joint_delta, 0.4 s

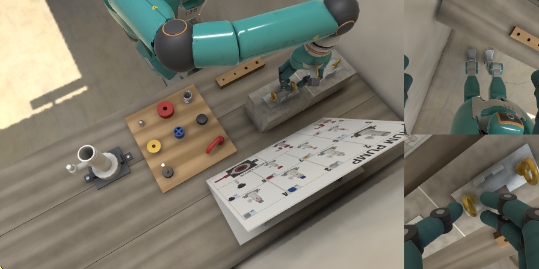R joints 113 50 -76 78 100 -93 -162, 570 -119 978, 0 1 -100, -81 -58 0, 18, tips 0 -18 145, 12 17 146, -12 17 147. L joints 170 -23 124 96 60 107 -126, 424 117 1176, 0 0 -100, 0 -100 0, 126, tips 0 75 145, 12 -74 147, -12 -74 147. Torso joints 428. Camera 601 -567 1568, -23 28 -93, 80 60 -1

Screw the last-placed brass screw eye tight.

R497499501501497502482488t500509500i500493500m500490498
